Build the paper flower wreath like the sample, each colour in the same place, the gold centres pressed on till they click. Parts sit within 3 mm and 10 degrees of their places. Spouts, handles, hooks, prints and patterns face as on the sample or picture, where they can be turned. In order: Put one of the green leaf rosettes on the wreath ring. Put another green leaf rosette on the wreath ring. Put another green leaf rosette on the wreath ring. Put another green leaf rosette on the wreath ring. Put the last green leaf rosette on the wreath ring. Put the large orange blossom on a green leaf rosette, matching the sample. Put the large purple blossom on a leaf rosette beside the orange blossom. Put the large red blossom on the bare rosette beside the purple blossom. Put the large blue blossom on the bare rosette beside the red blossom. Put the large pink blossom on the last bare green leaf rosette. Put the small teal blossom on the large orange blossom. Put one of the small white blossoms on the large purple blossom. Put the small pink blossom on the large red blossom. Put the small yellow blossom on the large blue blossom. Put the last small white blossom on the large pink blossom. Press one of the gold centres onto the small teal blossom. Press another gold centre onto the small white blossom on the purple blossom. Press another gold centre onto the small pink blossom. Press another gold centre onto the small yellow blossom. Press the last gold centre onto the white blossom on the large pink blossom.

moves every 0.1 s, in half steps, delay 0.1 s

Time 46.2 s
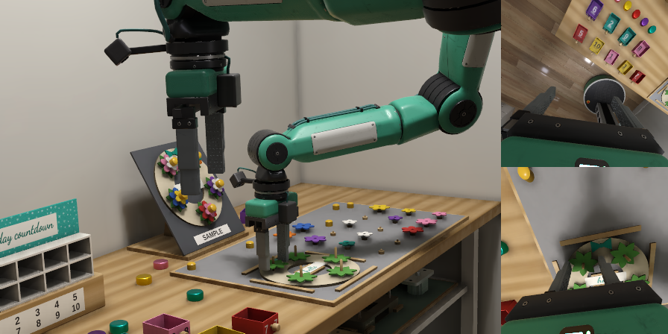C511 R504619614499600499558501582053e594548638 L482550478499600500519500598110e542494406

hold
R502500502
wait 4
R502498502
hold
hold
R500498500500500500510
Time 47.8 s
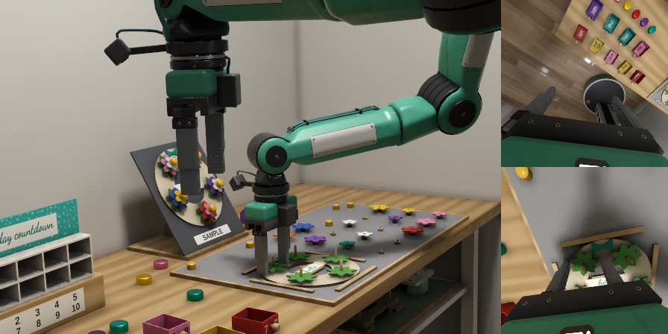C511 R504620614500600499558501582060e594548638 L482550478499600500519500598110e542494406

R503460505
R503450513500504500500
R507452528500508500495
R510468553500514500500
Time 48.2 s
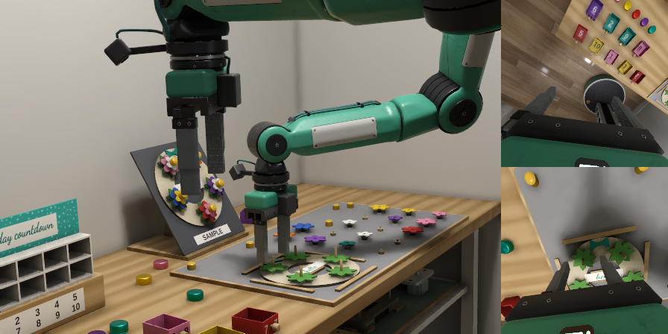C511 R504612615499600500559501581060e595548640 L482550478499600500519500598110e542494406

R511488574500518500500
R514500591500520498500e516488540
R516500603500520500500
R517500608500520500500
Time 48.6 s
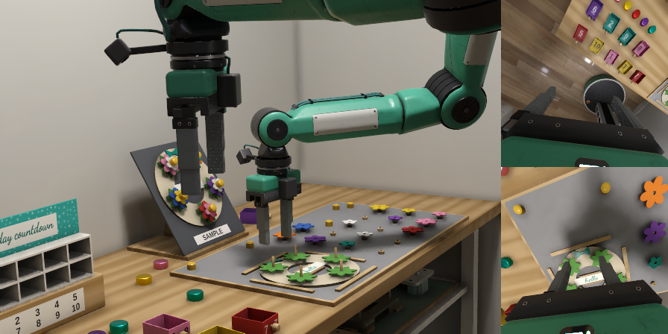C511 R507609631500600500569500572055e599546648 L482550478499600500519500598110e542494406

R517500606500520500500
R517500604502520500500
R517502606502522500500
R515512595500522500500
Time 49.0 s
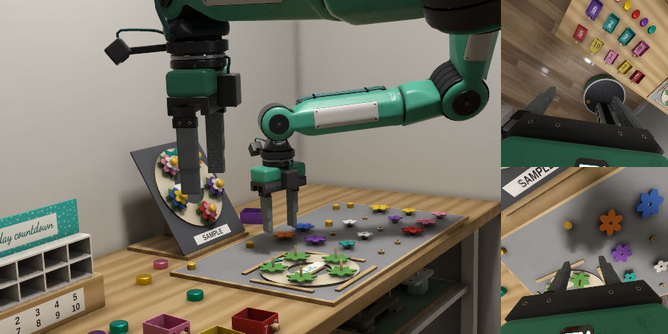C511 R510610653500600500579500562055e603543655 L482550478499600500519500598110e542494406

R513522584500520500500
R512524562502514498500
R508518538502510500500
R505510517
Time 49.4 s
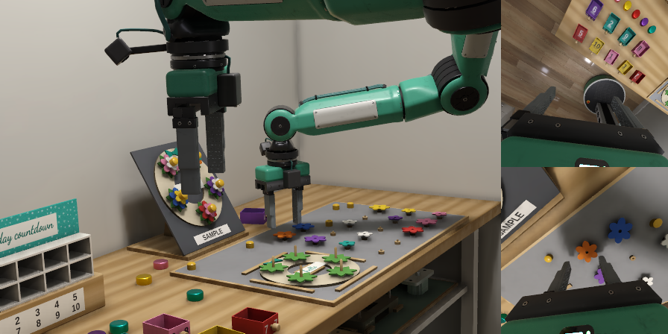C511 R512614668500600500586500551055e603541658 L482550478499600500519500598110e542494406

R503502505500502500500
hold
hold
hold
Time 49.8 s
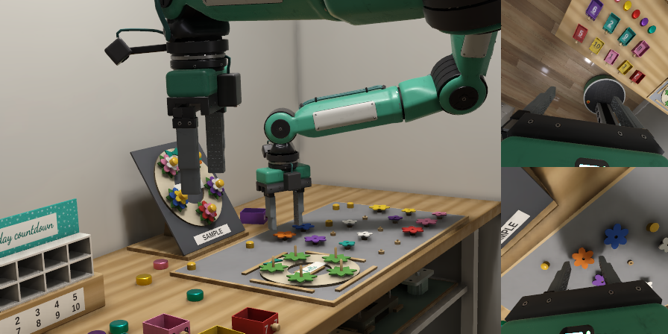C511 R512615670500600500587500550055e603541658 L482550478499600500519500598110e542494406

hold
hold
R500498498
hold
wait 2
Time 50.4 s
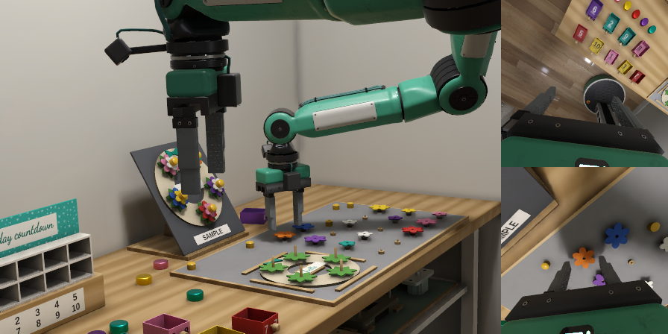C511 R512615669500600500587500550055e603541658 L482550478499600500519500598110e542494406

R502510502
R499520504
R499522504
R502518502
R502512500500498502500
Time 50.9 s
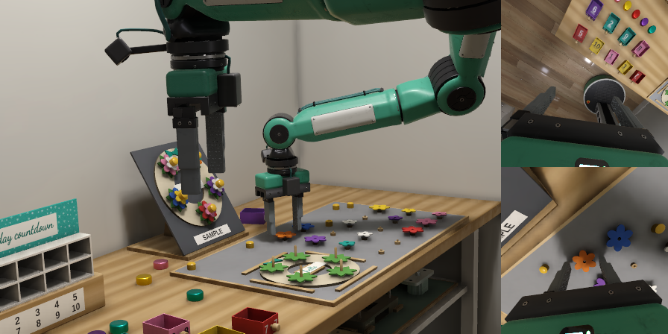C511 R512618670500600500587500550055e602542657 L482550478499600500519500598110e542494406

hold
hold
hold
R502500500500502500486
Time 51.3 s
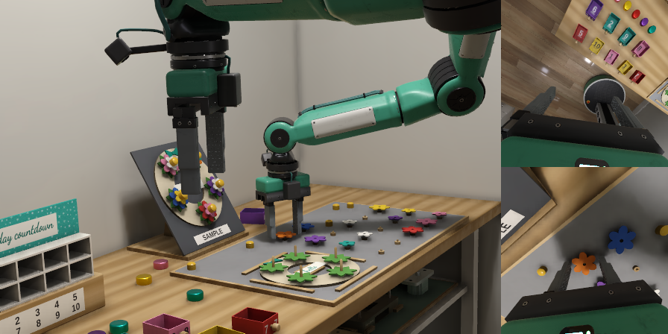C511 R512620670500600500586500550055e602542657 L482550478499600500519500598110e542494406

hold
R502498498500500500500
hold
hold
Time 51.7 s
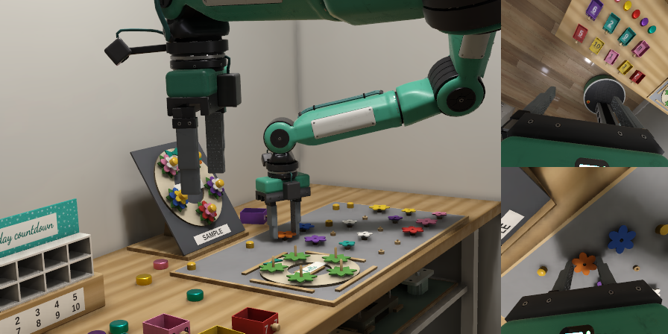C511 R512620670500600500587500550044e602542657 L482550478499600500519500598110e542494406

R502500500
hold
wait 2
R502482500
R502464498
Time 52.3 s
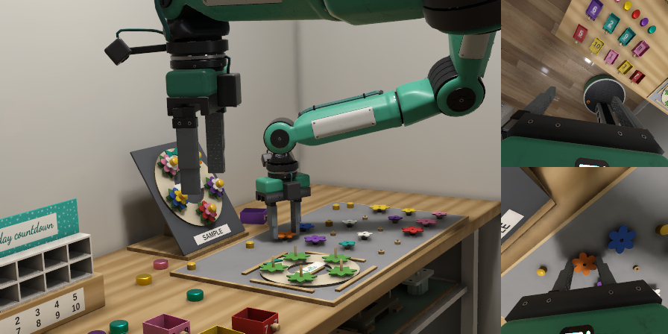C511 R512620670500600500587500550044e602542657 L482550478499600500519500598110e542494406

R504452491
R505452476500502500500
R505468456
R507486436500504500500
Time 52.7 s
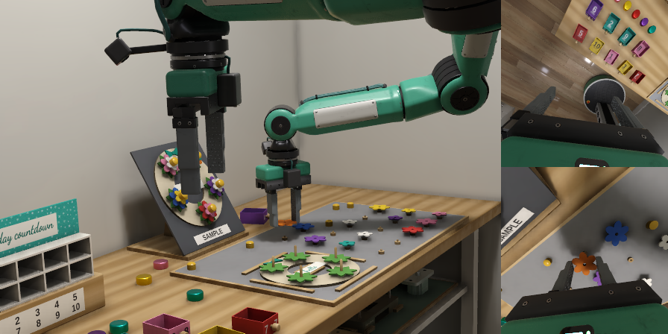C511 R512611667500600500587500549044e605542657 L482550478499600500519500598110e542494406

R509498418500504500500
R509500408500504500500e507516467
R509500406500504500500
R511500408498504500500
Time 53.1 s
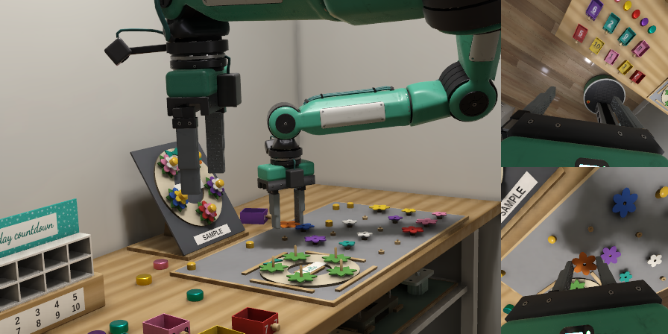C511 R513610650500600501588500547044e607545650 L482550478499600500519500598110e542494406

R511502417498504500500
R509504428500504500500
R507504448
R505502466
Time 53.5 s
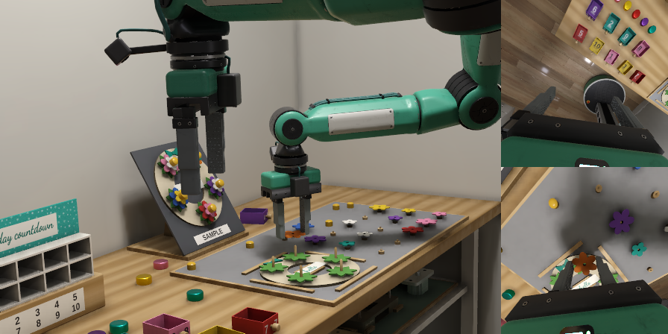C511 R515611633500600500590500544044e608548642 L482550478499600500519500598110e542494406

R503500484
hold
hold
hold
hold
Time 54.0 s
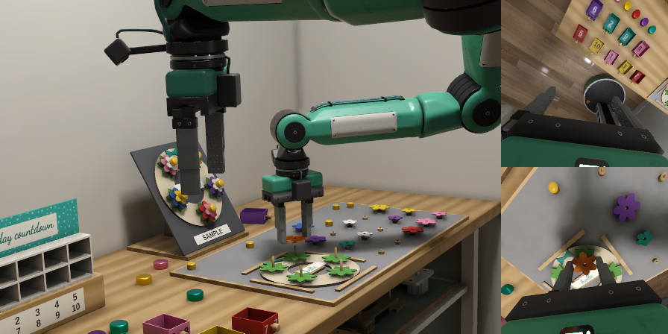C511 R515611630500600500590500544044e608549641 L482550478499600500519500598110e542494406

R504500503
R503500505
hold
hold
hold
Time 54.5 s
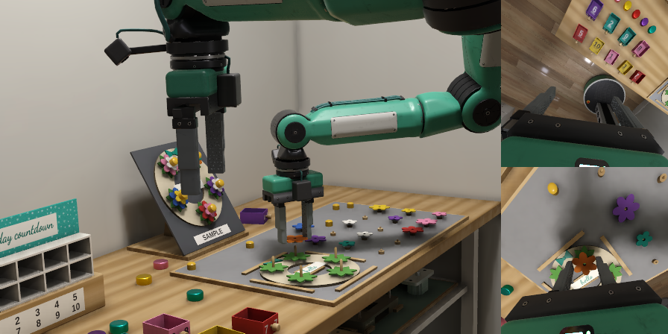C511 R515611631500600500590500544044e608549641 L482550478499600500519500598110e542494406

R502502498500502502500
R503504496
R503508496
R502512500
R502516500
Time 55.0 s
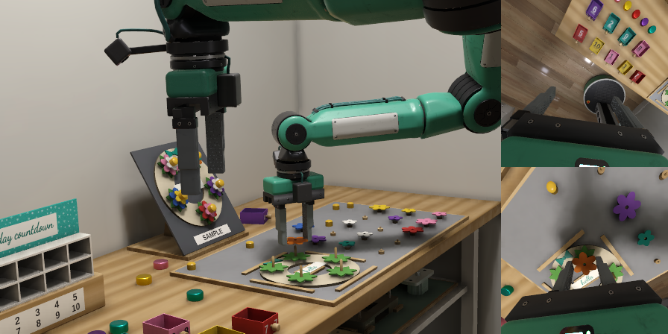C511 R515613630500600500590500544044e608549641 L482550478499600500519500598110e542494406

R502518500
R502518500
R502516502
R502512502
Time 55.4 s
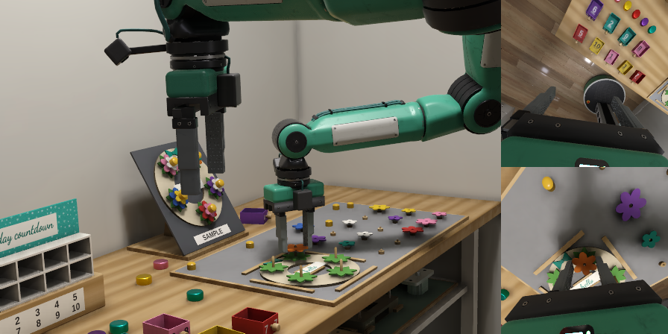C511 R515617630500600500590500544044e608549640 L482550478499600500519500598110e542494406

R502508500
hold
R502500500
hold
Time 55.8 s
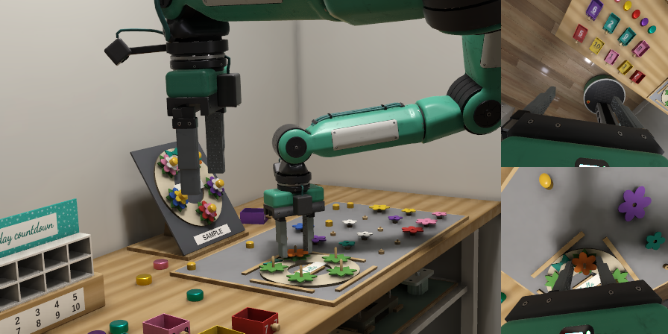C511 R515618630499600500590500544044e608549639 L482550478499600500519500598110e542494406

R502498500498502500500
hold
R502500502500500500500
R502500502500500500510
R502498500500500500507
